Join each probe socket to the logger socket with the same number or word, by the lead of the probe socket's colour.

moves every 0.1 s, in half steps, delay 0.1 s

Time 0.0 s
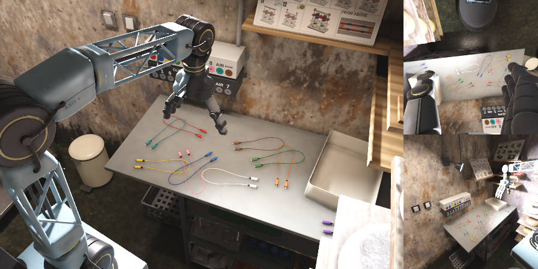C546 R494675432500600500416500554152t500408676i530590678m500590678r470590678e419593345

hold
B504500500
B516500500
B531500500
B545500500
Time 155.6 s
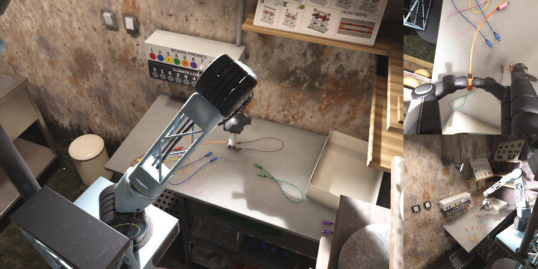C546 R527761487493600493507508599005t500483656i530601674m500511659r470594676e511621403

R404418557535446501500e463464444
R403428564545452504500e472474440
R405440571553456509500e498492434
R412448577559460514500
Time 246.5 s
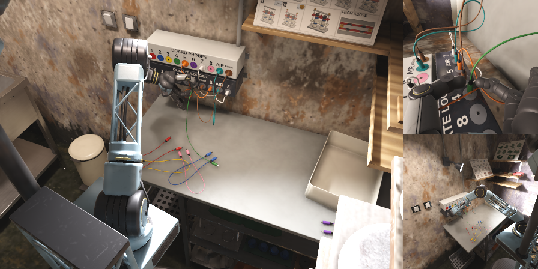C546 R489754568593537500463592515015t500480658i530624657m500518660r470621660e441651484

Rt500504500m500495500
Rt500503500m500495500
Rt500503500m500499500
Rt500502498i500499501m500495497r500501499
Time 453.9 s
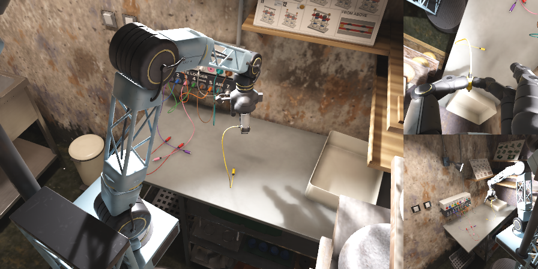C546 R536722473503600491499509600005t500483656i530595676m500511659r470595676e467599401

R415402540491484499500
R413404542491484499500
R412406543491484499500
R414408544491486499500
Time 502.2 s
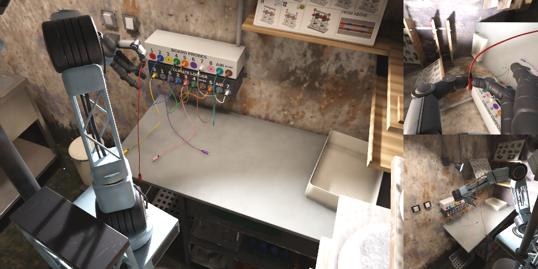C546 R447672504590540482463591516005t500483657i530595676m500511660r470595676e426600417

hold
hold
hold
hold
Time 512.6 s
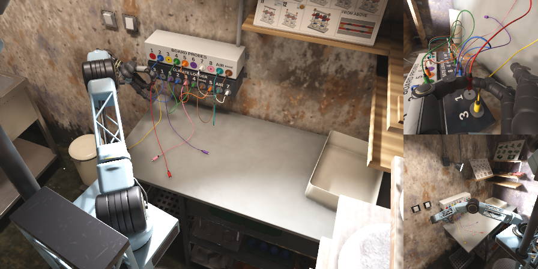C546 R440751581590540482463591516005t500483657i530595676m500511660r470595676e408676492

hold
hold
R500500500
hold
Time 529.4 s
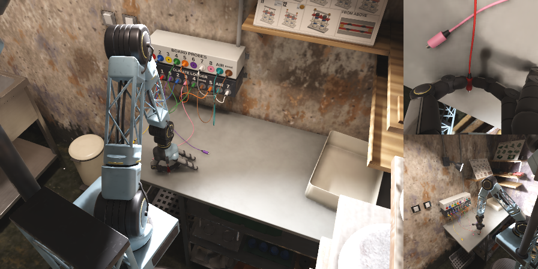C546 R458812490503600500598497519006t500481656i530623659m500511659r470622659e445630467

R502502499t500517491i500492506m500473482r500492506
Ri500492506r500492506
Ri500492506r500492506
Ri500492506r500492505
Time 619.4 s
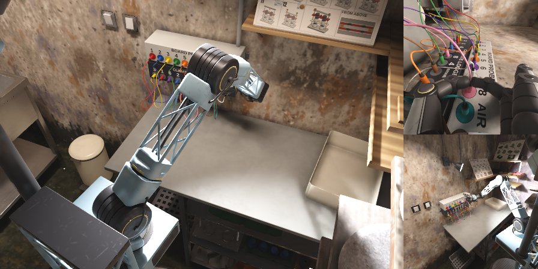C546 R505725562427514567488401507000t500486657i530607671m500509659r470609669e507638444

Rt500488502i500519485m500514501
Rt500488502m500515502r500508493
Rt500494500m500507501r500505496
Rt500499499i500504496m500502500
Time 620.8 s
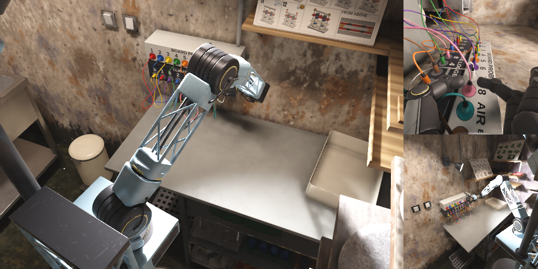C546 R506725560427514567488401507025t500475658i530625657m500523660r470625657e507637443

R487482406
R469472392e467436442
R457464390499498496500e454430436
R452462420496496480500e438424434
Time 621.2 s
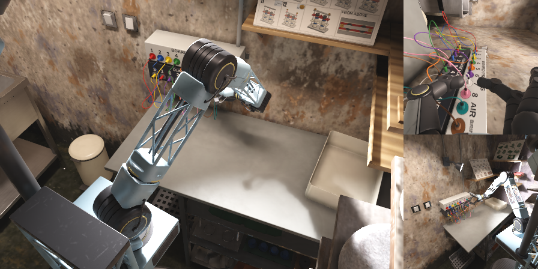C546 R503720540428514568488401507025t500475658i530625657m500523660r470625657e504628433

R448460454492494462500
R447460475490494452500
R449462484491496450500
R452464487490498448500
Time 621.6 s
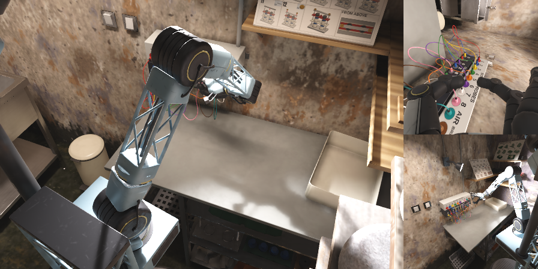C546 R492713530433536565462408511024t500475658i530625657m500523660r470625657e487612420

R454464488490500448500
R451464489493502449500
R451466489496506450500
R451466489495508448500
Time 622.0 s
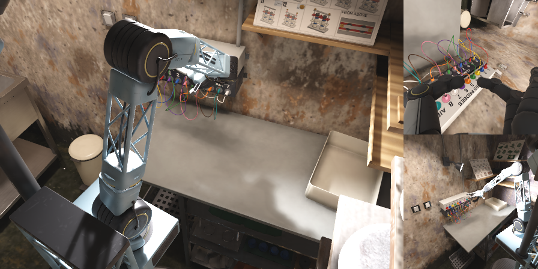C546 R483706528451561563432429516024t500475658i530625657m500523660r470625657e465600407

R446466489494510446500
R449468490496512450500
R458474493497512460500
R468478495498510467500
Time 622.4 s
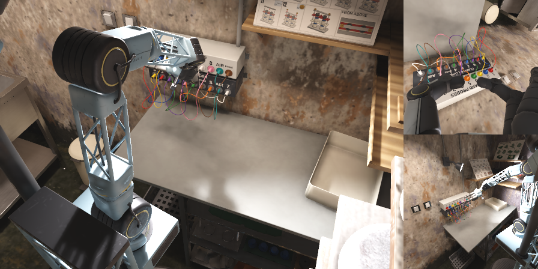C546 R474700525481575563412458523024t500475658i530625657m500523660r470625657e445594391

R471482496497508471500
R470482495497508471500
R472482494498510473500
R475484497499510475500
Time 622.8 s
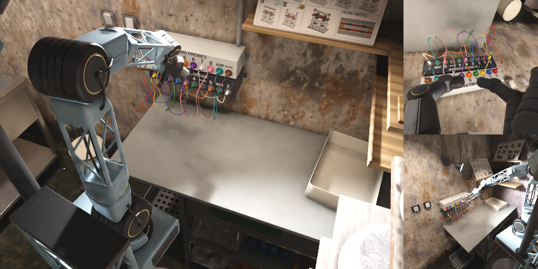C546 R468696524501578563407478529024t500475658i530625657m500523660r470625657e436593382

R477486496498508477500
R479486495498508479500
R479486495498510477500
R481488496498510479500
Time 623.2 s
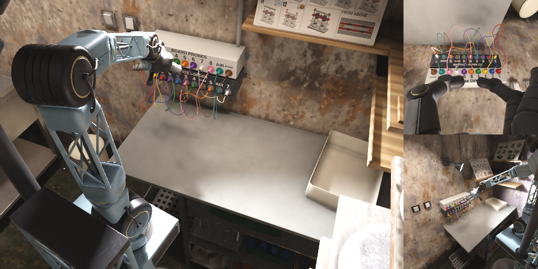C546 R463693524517577562407493535024t500475658i530625657m500523660r470625657e430594377

R489492500
R497498499
hold
hold
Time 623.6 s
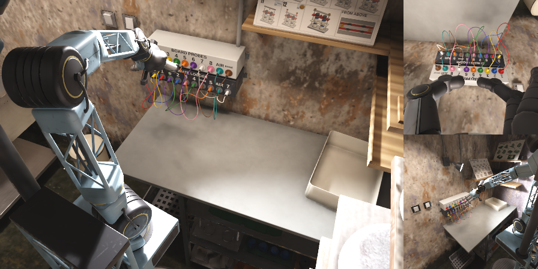C546 R462692523525576560408500538024t500475658i530625657m500523660r470625657e426594376

hold
R495506508501496508500
R489514517500494517500
R484520525501492525500
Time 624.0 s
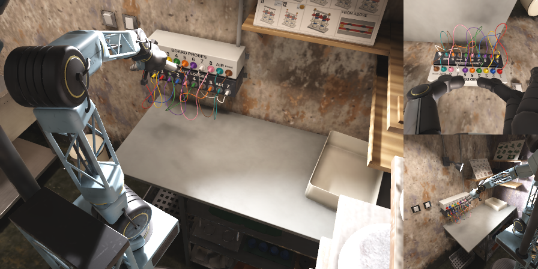C546 R461692524521576561407497537024t500475658i530625657m500523660r470625657e427594377

R479522530503492529500
R478522532503490531500
R478522532503490529500
R478524532503492529500
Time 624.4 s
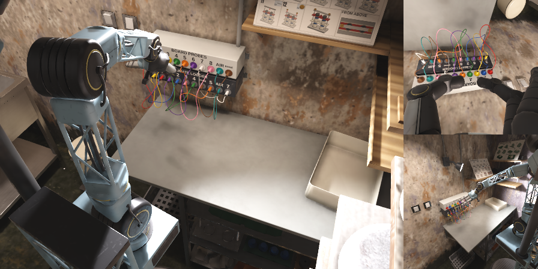C546 R456697531502578563408477531024t500475658i530625657m500523660r470625657e435593383

R477524530502492532500
R478522532503492531500
R481522533503494531500
R476526537503494535500
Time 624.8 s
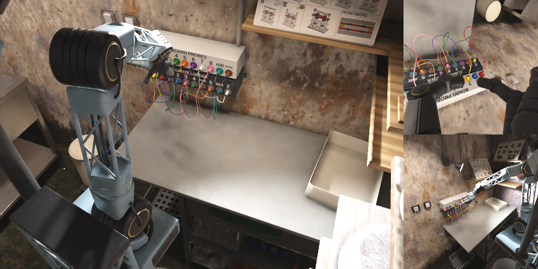C546 R451702537483575563413458526024t500475658i530625657m500523660r470625657e442594392

R470532544504492543500
R468536551504492550500
R467538554506494554500e572532592
R464540557507494557500e562540605
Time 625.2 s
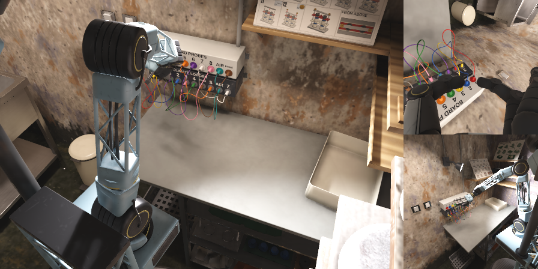C546 R444709547458565563429433522024t500475658i530625657m500523660r470625657e453597406

R464542561507496557500e551550615
R484548579504498543500e550560618
R507552596503500525500
R524546605502500510500e559568597
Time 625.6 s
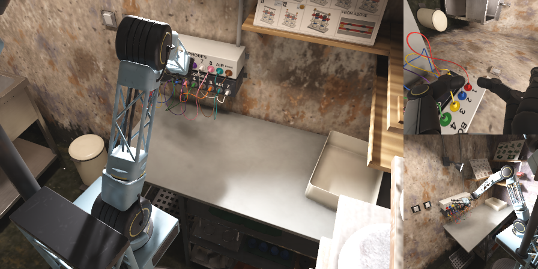C546 R439717561438545564456412518024t500475658i530625657m500523660r470625657e465607429

R531538602
R524526583
R513516561
R506508543
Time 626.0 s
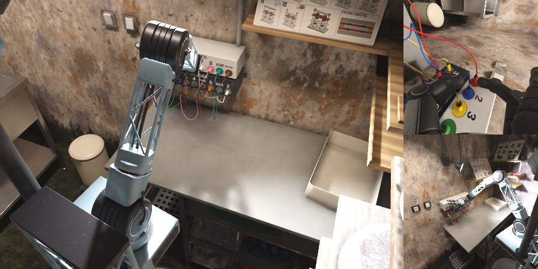C546 R443725581436543564458411518025t500475658i530625657m500523660r470625657e474620447

R503504529
R502502516
hold
hold
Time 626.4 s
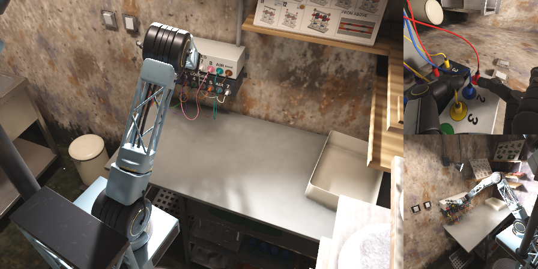C546 R444726586437543565458411518024t500475658i530625657m500523660r470625657e475624451

hold
R508500505
R514498508t500504500m500496500
R513498506m500495500
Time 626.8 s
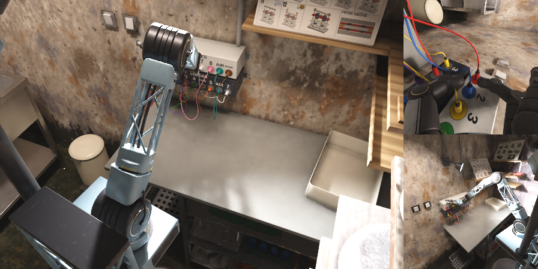C546 R444726587437543565458411518024t500475658i530625657m500523660r470625657e475624451

Rt500504500
Rt500504500m500495500
Rm500495500
Rt500503500m500495500
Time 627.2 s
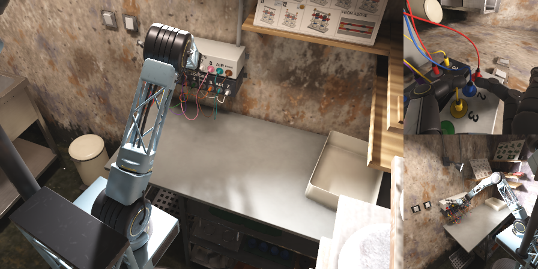C546 R445726587437542565458411518014t500479658i530625657m500517660r470625657e476625452

Rt500504500m500495500
Rt500504500m500495500
Rt500504500m500495500
Rt500505499m500495500
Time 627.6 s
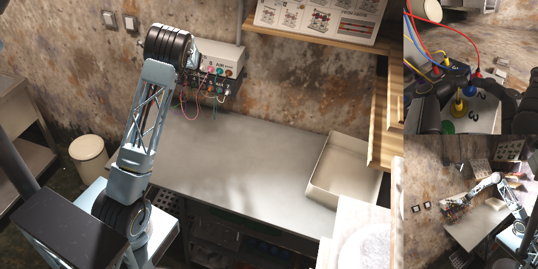C546 R445726587437542565458411518006t500483658i530625657m500512660r470625657e476625452

Rt500502500m500501500
Rt500507495i500497503m500489493r500497502
Rt500514491i500493506m500478485r500494505
Rt500519487i500493506m500470478r500493506
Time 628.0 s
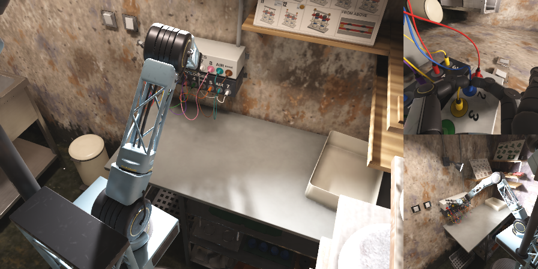C546 R445726587437543565458411518002t500485658i530624658m500510660r470623658e476625452

R504500500i500492506r500492506
Ri500492506r500492506
Ri500492506r500492506
Ri500492505r500492505
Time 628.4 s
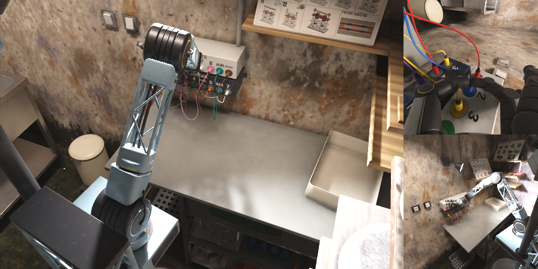C546 R445726587437543565458411518000t500486658i530614665m500509660r470614665e476625452

Rt500518488i500492505r500492505
Ri500492505r500492505
R505498502i500492505r500492505
R504498505i500492505r500492505
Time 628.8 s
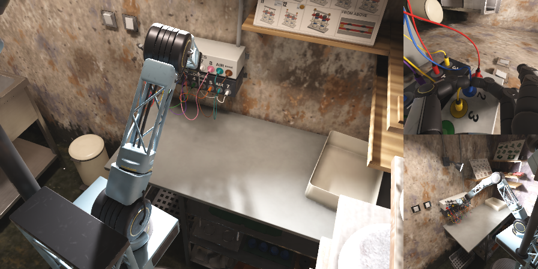C546 R445726587437543565458411518000t500486658i530605671m500510660r470605671e476625452

R505498507
R508500510
R511500511
R511498513
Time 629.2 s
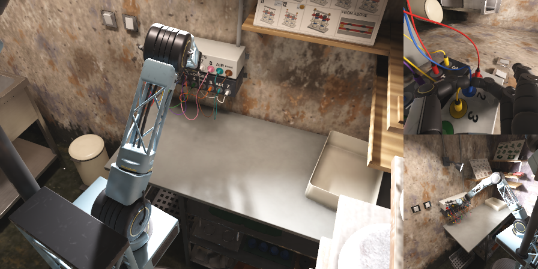C546 R445726588437543565458411518000t500486657i530598675m500509660r470598675e476625452

R512498515
R513498516
R514498520
R517498521
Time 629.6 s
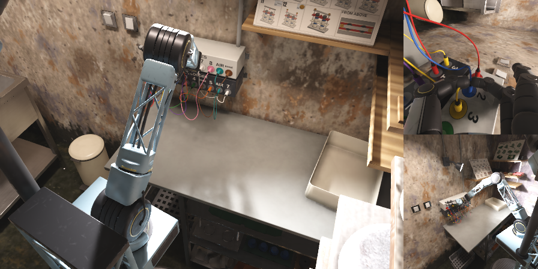C546 R445726588437543565458411518000t500486657i530598675m500509660r470598675e476625453

R518498525
R519496527
R519496527
hold
R521496526
R519496527
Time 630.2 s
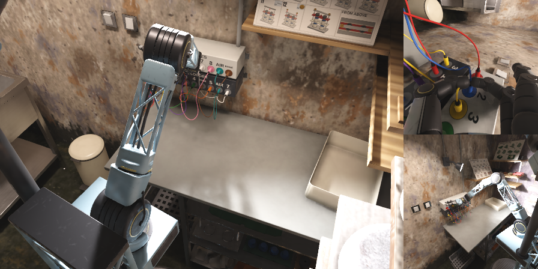C546 R445726588437543565458411518000t500486657i530598675m500509659r470598675e476626453

R518496525
R510498515
R503500503500498500500m500472480
R503500501t500511492i500507496m500480486r500507496
Rt500499499i500514491m500498496r500518488
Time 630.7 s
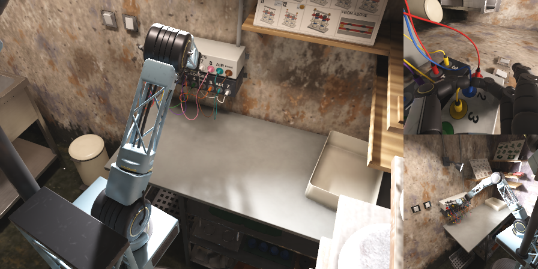C546 R445726588438543565458411519000t500486657i530598675m500509660r470598675e476625452

Rt500490502i500523484m500512500r500519487
R504500505t500488502i500519486m500514500r500516489
Rt500488502i500514489m500515501r500512491
Rt500491500i500507494m500507501r500508493
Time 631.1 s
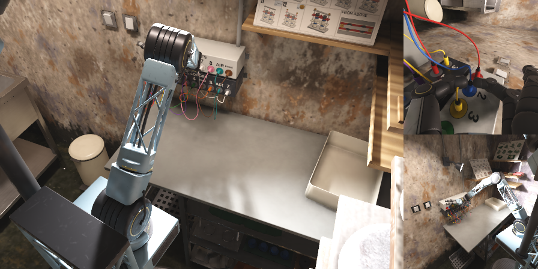C546 R445726588437543565458411518014t500480658i530618663m500517659r470616664e476625452

Rt500494499m500501501r500505496
hold
R503502501
Rt500499500
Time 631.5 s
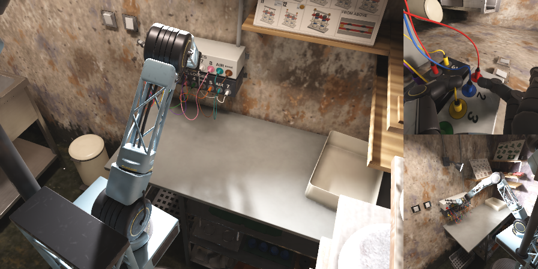C546 R445726588437543565458411518028t500472658i530624657m500523660r470625657e476625452

Rt500501500
R502502499t500502501
R500500496t500503501
R499498477
R497492454503498501500t500503500
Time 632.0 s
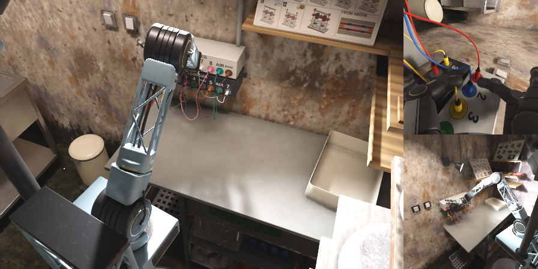C546 R445726588437543565458411518027t500473658i530624657m500523660r470625657e476625452

R485482422
R472472399e471442430
R465460387t500502499
R464452385499498496500t500501500
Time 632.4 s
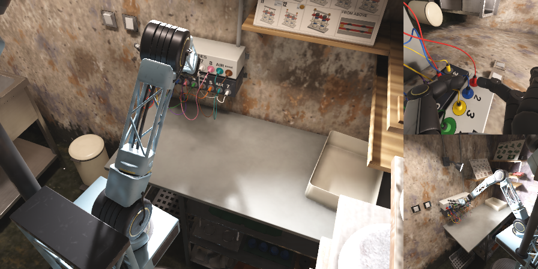C546 R442723574437542565459411517024t500475658i530624657m500522660r470625657e474617442

R476446395497496486500e459436389
R487440406494496474500e462442380
R493440417495498470500e448448383
R494444423497498471500
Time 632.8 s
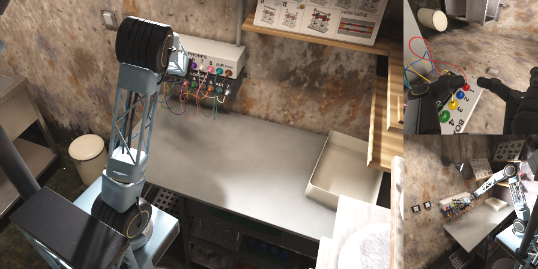C546 R437712552441548564450415518024t500476658i530624657m500522660r470625657e465604420

R492456435499500477500
R495466448502502482500
R498478468502502489500
R499490487
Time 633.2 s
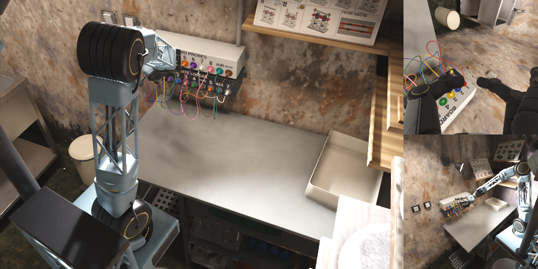C546 R436703538450557565437425518024t500476658i530624657m500522660r470625657e451596400

hold
hold
hold
hold
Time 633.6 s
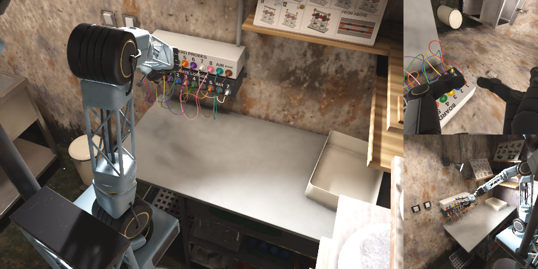C546 R436701537452558565435426518024t500476658i530624657m500522660r470625657e448595398

hold
hold
hold
hold
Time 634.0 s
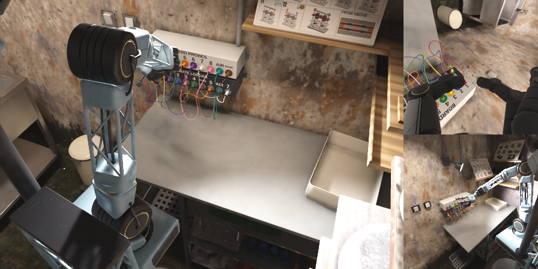C546 R436701536452558565435426518024t500476658i530624657m500522660r470625657e448595398

hold
hold
hold
hold
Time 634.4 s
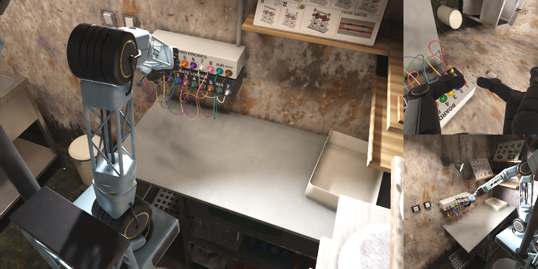C546 R436701536452558565435426518024t500476658i530624657m500522660r470625657e448595398

done
